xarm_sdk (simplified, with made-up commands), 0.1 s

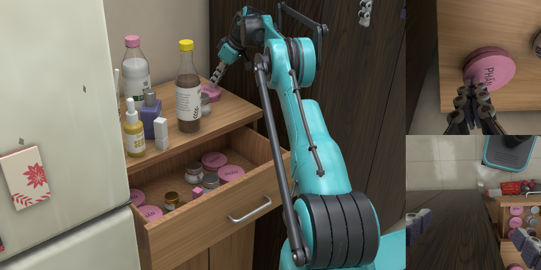R 455 -278 1235, 0 0 -100, 0 100 0, 116. L 844 6 965, 39 28 -88, -59 81 0, 0. Camera -326 540 1576, 78 -32 -54, -40 -92 -2
right.set_servo_cartesian([454.8, -278.2, 1235.2, 180.0, -0.1, 180.0])
right.set_gripper_position(850)
left.set_servo_cartesian([843.9, 6.4, 964.7, 179.7, 28.7, -144.3])
left.set_gripper_position(0)

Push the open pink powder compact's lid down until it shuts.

right.set_servo_cartesian([453.7, -277.8, 1235.7, 180.0, -0.1, 180.0])
left.set_servo_cartesian([843.6, 5.5, 944.4, 180.0, 28.7, -144.3])
left.set_gripper_position(3)
